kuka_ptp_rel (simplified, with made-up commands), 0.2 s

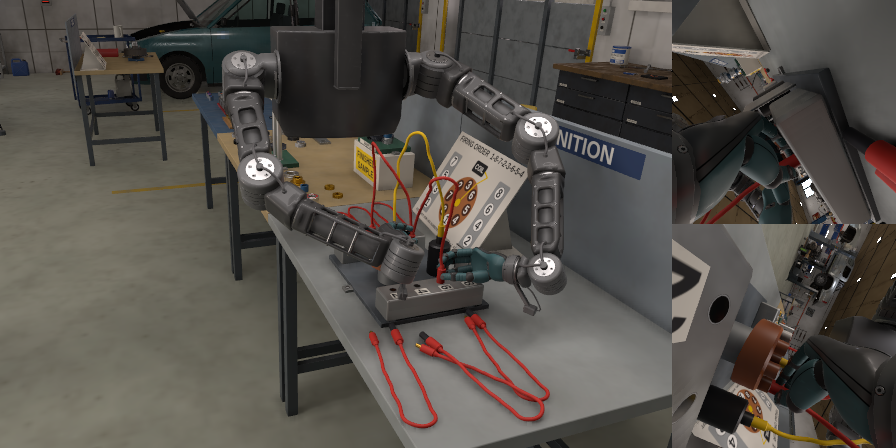R joints 55 3 -83 55 -45 107 -10, 325 109 933, -60 77 -21, -80 -60 5, 8, tips 14 35 124, 20 57 127, 4 58 126, -12 51 122. L joints 67 38 -110 59 -19 101 -40, 420 167 888, -14 -98 -14, 99 -15 6, 12, tips 17 -34 124, 27 -61 126, 5 -62 126, -13 -57 123. Torso joints 403. Base. Camera 1500 -335 1500, -90 20 -39, 21 98 2

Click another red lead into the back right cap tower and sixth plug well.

R: PTP_REL {A1 0.14, A2 0.09, A3 0.15, A4 0.47, A5 0.15, A6 -0.13, A7 0.43}
R: GRIP(0.0)
L: PTP_REL {A1 0.22, A2 0.27, A3 0.08, A4 0.43, A5 -0.02, A6 -0.05, A7 0.25}
L: GRIP(0.3)
